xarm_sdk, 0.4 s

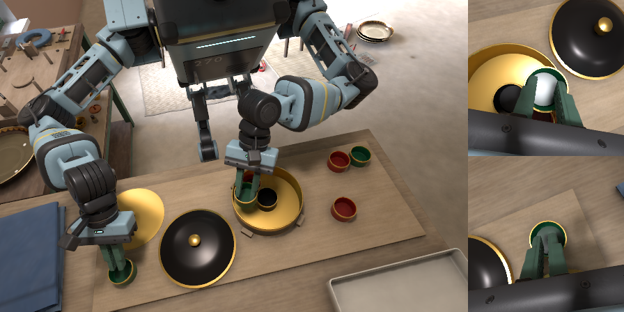R 668 -376 69, 52 -11 -85, -20 -98 0, 8. L 592 -59 97, 45 -28 -85, -53 -85 0, 25. Camera 874 -129 671, -56 10 -82, 25 97 -5
right.set_servo_cartesian([667.7, -376.3, 69.1, -179.8, -32.1, -11.9])
right.set_gripper_position(64)
left.set_servo_cartesian([592.4, -58.7, 96.9, -180.0, -31.9, -31.9])
left.set_gripper_position(194)

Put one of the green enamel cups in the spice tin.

right.set_servo_cartesian([667.6, -376.5, 69.1, -179.8, -32.1, -11.9])
right.set_gripper_position(71)
left.set_servo_cartesian([592.3, -59.9, 89.1, -180.5, -32.2, -31.7])
left.set_gripper_position(223)
